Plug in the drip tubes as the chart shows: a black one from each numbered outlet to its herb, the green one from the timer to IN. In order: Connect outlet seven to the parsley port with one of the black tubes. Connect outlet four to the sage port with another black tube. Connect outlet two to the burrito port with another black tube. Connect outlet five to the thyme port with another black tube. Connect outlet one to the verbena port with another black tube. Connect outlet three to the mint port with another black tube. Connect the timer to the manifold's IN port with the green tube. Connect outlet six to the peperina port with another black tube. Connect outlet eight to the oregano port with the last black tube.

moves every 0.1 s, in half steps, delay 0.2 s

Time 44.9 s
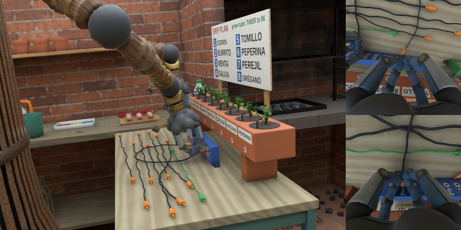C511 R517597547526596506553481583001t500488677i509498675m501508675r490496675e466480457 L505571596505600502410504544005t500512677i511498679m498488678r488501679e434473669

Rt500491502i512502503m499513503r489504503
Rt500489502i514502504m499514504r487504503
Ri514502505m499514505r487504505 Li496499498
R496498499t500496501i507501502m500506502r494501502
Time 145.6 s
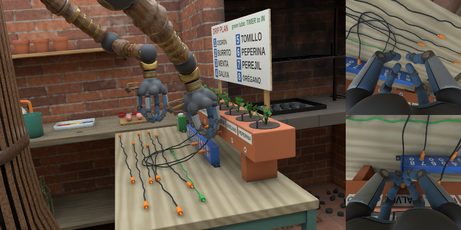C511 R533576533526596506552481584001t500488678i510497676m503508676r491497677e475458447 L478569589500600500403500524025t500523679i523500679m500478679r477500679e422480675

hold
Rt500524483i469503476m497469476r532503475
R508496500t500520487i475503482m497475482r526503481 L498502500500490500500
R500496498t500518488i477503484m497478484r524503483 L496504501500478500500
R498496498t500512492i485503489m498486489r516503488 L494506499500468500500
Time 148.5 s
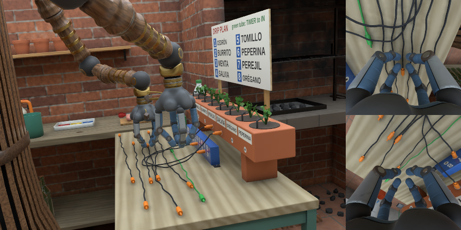C511 R504572496503600498599498515025t500478679i523500679m500523679r477500679e452460416 L467596590500600500444500417025t500523679i523500679m500478679r477500679e393508662

R484510442500544502500e453516471
R486510442502544502500e451518473
R486510442502542500500e450518474
R484512444500542500500e450516478
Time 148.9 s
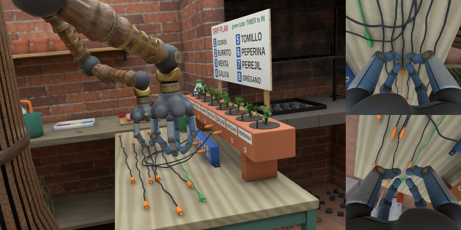C511 R501574483501600499598499481025t500478679i523500679m500523679r477500679e440463409 L467596590500600500444500417025t500523679i523500679m500478679r477500679e393508662

R483518446500538502500
R485536450500526500500
R487558456500514500500
R489568466
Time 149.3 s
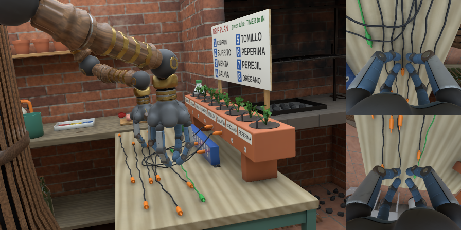C511 R498579471500600500589500455025t500478679i523500679m500523679r477500679e429467404 L467596590500600500444500417025t500523679i523500679m500478679r477500679e393507662

R490570473e492526512
R492554483e499520513
R494532493e500514510
R496514501
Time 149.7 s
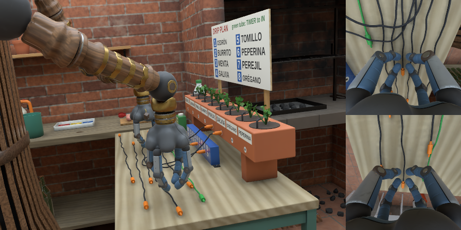C511 R496594464499600500588501453025t500478679i523500679m500523679r477500679e425473406 L467596590500600500444500417025t500523679i523500679m500478679r477500679e393508662

hold
R498496500
hold
R500498498 L498500502
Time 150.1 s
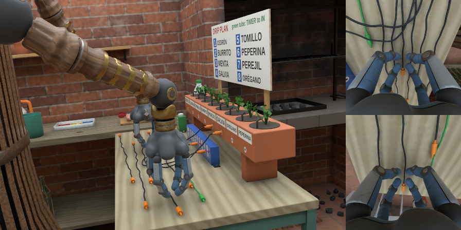C511 R496596464500600500588500453025t500478679i523500679m500523679r477500679e425474407 L467596590500600500444500417025t500523679i523500679m500478679r477500679e393507662

R504502489500504498500 L497502513
R508504478500506498500 L495506526
R508510472500508500500 L493512534498498500500
R510514469500508500500 L493516536
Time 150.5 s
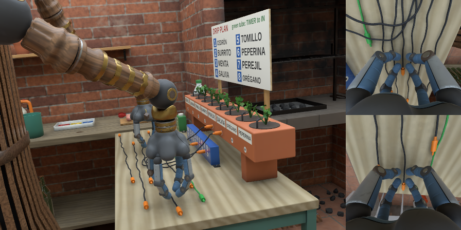C511 R497597461500600500587500451025t500478679i523500679m500523679r477500679e424474407 L467597593500600500444500417025t500523679i523500679m500478679r477500679e392507663

R506518478500506500500 L495520526
R502520491 L498520509
R500518500 L498518502
R498514500 L498514502
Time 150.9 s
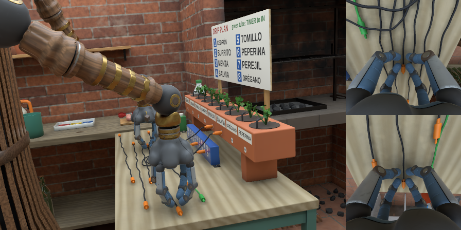C511 R499601457500600500585500447025t500478679i523500679m500523679r477500679e424476408 L466601598500600499444499417025t500523679i523500679m500478679r477500679e390507665

hold
hold
Rt500505500i495500500m500495500r505500500 L498506500t500495500i495500500m500504500r505500500
hold
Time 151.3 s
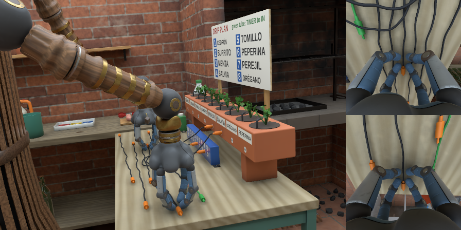C511 R499602456500600500585500447025t500478679i523500679m500522679r478500679e424477409 L466602598500600499444499417025t500523679i523500679m500478678r478500679e390507664

Rt500505500i495500500m500495500r505500500 Lt500495500m500504500
Rt500505500i495500500m500495500r505500500 Lt500495500i495500500m500504500r505500500
Rt500501499i499500499m500498499r501500499 Li496500500m500504500r504500500
Rt500505497i493500496m500493496r507500496 Lt500499500i499500500m500502500r501500500
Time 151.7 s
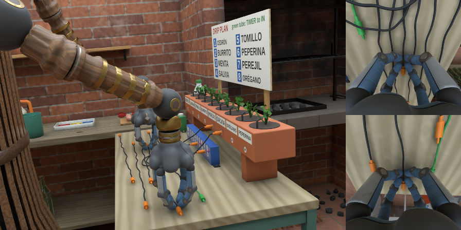C511 R499602456500600500585500447013t500484679i517500679m500517679r483500679e424477409 L466602598500600499444499417015t500517679i517500679m500482678r483500679e390507664

Rt500508495i488500493m500488493r512500493 Lt500496498i494500497m500506497r505500497
Rt500510496i486500493m500486493r515500493 Lt500493496i489500494m500511494r511500494
Lt500490495i486500492m500514492r514500492
Lt500492496
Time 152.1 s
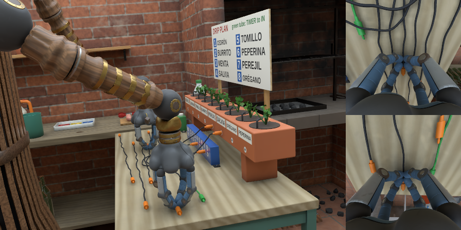C511 R499603456500600500585500447005t500488677i512500676m500513677r487500677e424477409 L466603598500600499444499417007t500513677i513500677m500486677r486500677e390507664

Rt500507496
Ri489500494
Rt500507496
Rm499488493
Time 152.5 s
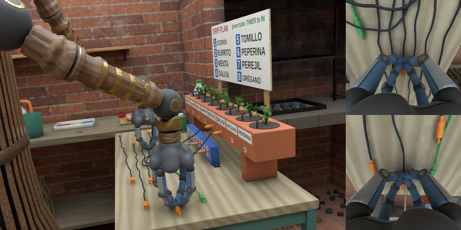C511 R499603457500600500585500447004t500489677i512500677m501512677r488499677e424477409 L466603598500600499444499417005t500512677i512500677m501487677r487500677e390507664

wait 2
R498498502t500514491i479500487m499478486r522501486e508496500 L498500502t500486491i479500486m499521486r521500486
R498490502t500523484i468500475m499466474r533501474 L498492502t500478484i468500475m499533475r533500475
R496474501t500524483i466500473m499464472r535501472 L496474503t500476483i466500473m499535473r535500473e506492511
R492454502t500523483i467500473 L492456502t500481487i473500480m499528480r528500480e506488517
R480434500t500518487i473500480m498472479r528502479 L481436498500502500500t500487492i480499487m498520488r519499488e498488519
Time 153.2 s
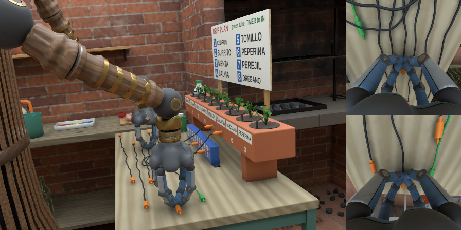C511 R499601457500600500585500447000t500490676i510500676m502510676r490498676e424476407 L467600598500600499444499417003t500511677i511501676m502488676r490501676e390507665

R465420499500496500500t500513492i481500487m498480487r521502487 L468422494500504500500t500485491i478498485m498522486r521499486e493486524
R441418502500494500500t500516490i477500484m498476483r524502483 L451418490502506500500t500482488i474498481m498525482r525499482e489484527
R421420504500492500500t500519487i473500480m498472479r528502479 L436420487502510500500t500479486i471498478m498529479r529499479e487484527
R408420507500490502500t500521485i470500477m499468476r532502476 L427422485500512502500t500477484i468499475m498532475r532499475e487484527
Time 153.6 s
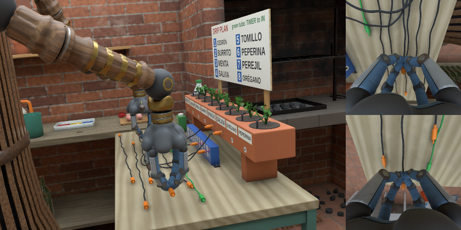C511 R492585457501600500586499449001t500490677i510500676m501511677r489498677e418467399 L460585596501600500442500419003t500511677i511501677m502488676r490501676e387504671

R402424512498486502500t500524483i466500473m499465472r535502472 L427426483500514502500t500476482i466499472m498534473r533499473e493484524
R421430531498478502500 L448432484500522502500
R448436552498472502500 L470438484503532504500
R474440573498466502500 L495442487503538504500i466499473
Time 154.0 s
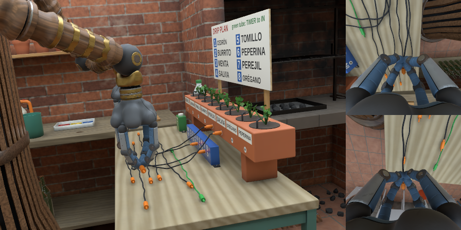C511 R473568460502600499591498460001t500490677i510500676m501511677r489498677e407456390 L446568592502600500432501426002t500511677i511501676m502489676r490501676e385499678

R491444586498460502500e576474513 L510444490502542502500
R495444591498458502500e588478522 L514444491502546502500t500476483
R495444591498458500500e590480528 L514444491500546502500
R499446590500458500500e591482536 L517452492500544500500
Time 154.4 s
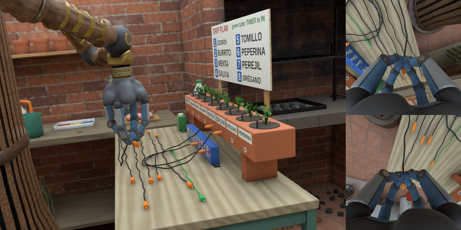C511 R470555477501600498599498487001t500490677i510500676m501511677r489498677e420451392 L447555590501600502413502451002t500511677i511501676m502489676r490501676e397493680

R505450591500458500500t500522485i469500476m499468475r532502475e595486545 L523464495502544498500
R517460592500458500500t500517488i475500482m499473481r527502481e600490557 L536480496502546500500
R530468594500460498500t500517489i476500483m499474482r525502482e602490566 L549494500500546500500
R536470595500460498500t500514491i480500486m499478485r522502485e599488573 L553502501500544500500
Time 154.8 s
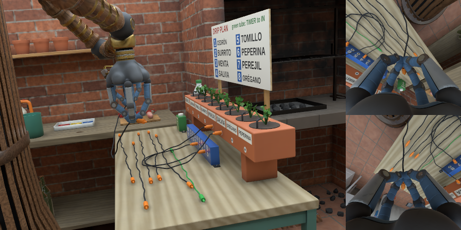C511 R471545497502600498598498520001t500490677i510500676m501511677r489498677e441447402 L453547588502600503401502484002t500511677i510501676m501489676r490501676e409484681

R534470595500458500500t500511493i483500489m499481488r518502488e594486576 L554502503500544498500
R534468593500458500500i484500490m499482489r518502489e586484578 L552500503500544498500
R534468593500460498500e578482580 L552502503500544498500
R535478589502462498500t500514491i480500486m499478485r522502485e568484580 L551510501499542496500
